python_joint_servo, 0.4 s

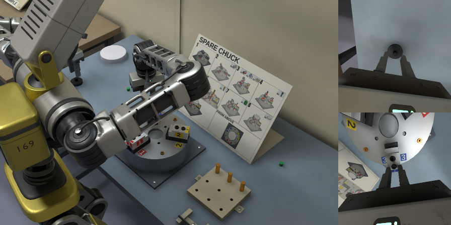R joints 106 8 -106 99 -76 74 13, 374 35 142, 1 0 -100, -96 27 0, 19. L joints 100 104 -115 119 -100 78 -154, 272 455 58, 0 0 -100, 16 -99 0, 34. Torso joints 415. Base. Camera -145 -853 1032, 41 61 -68, 82 -57 -1
right.servo_j([1.847, 0.133, -1.855, 1.722, -1.332, 1.291, 0.221])
right.gripper.move(0.019)
left.servo_j([1.745, 1.814, -2.011, 2.076, -1.745, 1.359, -2.687])
left.gripper.move(0.034)
torso.move(0.415)
base.move(0.000, 0.000, 0.000)

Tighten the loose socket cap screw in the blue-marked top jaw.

right.servo_j([1.791, 0.156, -1.793, 1.744, -1.386, 1.348, -0.670])
left.servo_j([1.745, 1.815, -2.010, 2.077, -1.744, 1.361, -2.687])
